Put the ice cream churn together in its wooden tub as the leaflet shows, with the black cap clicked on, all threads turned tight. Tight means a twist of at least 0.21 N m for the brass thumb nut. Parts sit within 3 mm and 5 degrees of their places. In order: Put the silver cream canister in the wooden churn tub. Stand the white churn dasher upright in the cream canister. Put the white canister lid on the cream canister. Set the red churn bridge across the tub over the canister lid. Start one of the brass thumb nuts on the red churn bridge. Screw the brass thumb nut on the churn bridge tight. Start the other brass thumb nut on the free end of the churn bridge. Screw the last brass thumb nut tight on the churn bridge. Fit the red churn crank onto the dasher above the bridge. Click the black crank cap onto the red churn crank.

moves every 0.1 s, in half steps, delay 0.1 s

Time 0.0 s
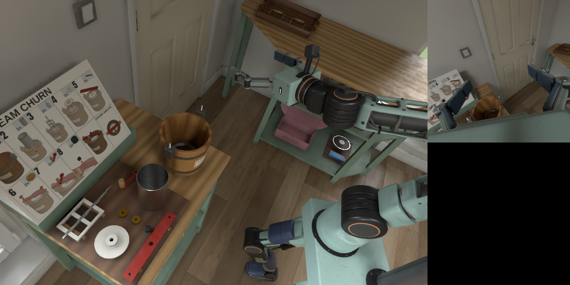C552 R546616410450529582584493553138e660580319

hold
R500496500
R500484500e500484500
R500468500e500466500
R500454500e500458500
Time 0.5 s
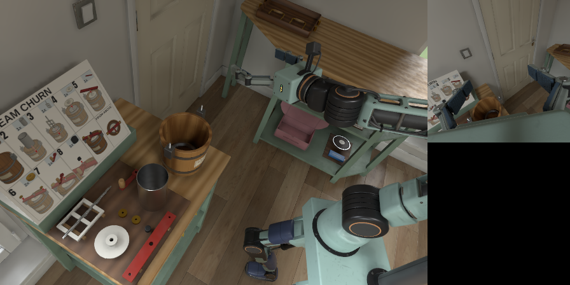C552 R546614409450529582584493553138e660579319

R500450500e503460501
R500454500e502460499
R500458500e500460500
R500460500e500460500
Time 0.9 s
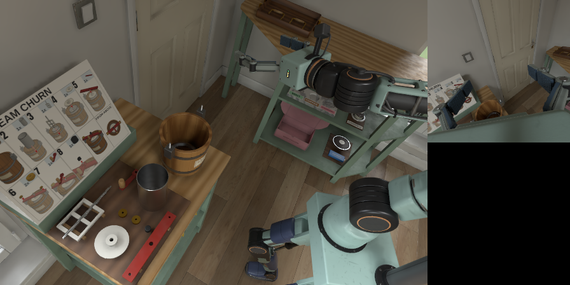C552 R546603410450529582584493553138e661570319

R500462500e500460500
R500462500e500460500
R500464500e498458501
R500474500e497460499
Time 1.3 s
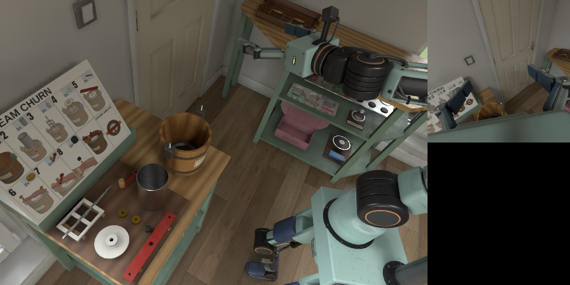C552 R546595409450529582584493553138e661561319

hold
hold
hold
hold
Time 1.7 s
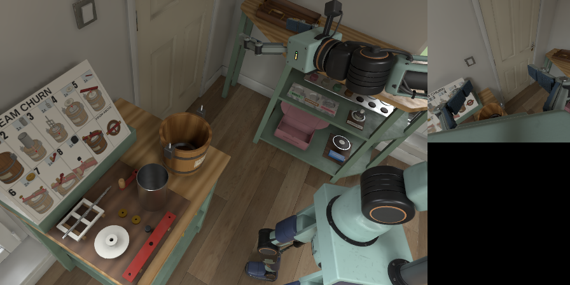C552 R546593409450530582584493553138e660556319

hold
hold
Re506500515
Re511500528
Re512502530
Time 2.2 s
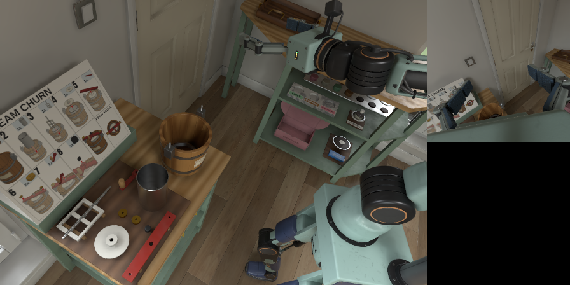C552 R546592409450529582584493554138e661556320

hold
hold
hold
B501501499
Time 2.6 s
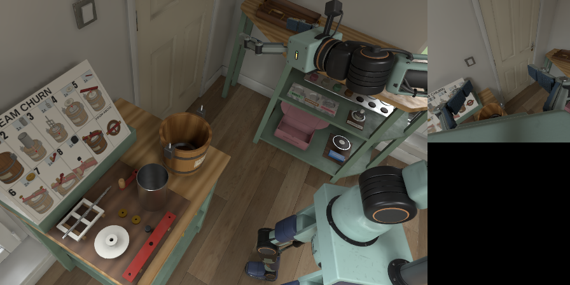C552 R546593409450529582584493553138e662556324

B503505492
B508511482
B514517471
R497500499 B519523461
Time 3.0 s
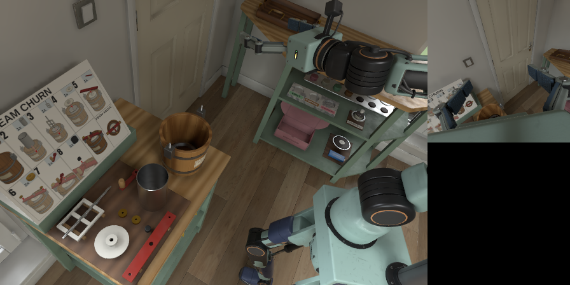C552 R546592410453529583586494550138e660556321

B523528453
B525531448
B526532445
B527532445
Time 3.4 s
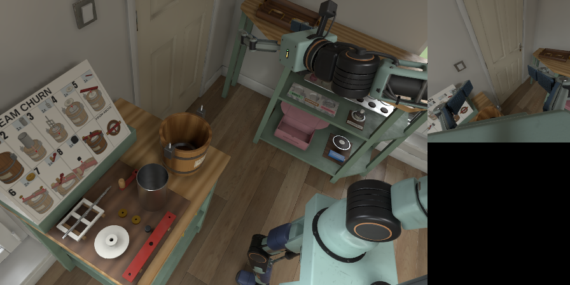C552 R547592411466529589593493537138e648556307

B525530448
B523528452
B519524460
B515519468
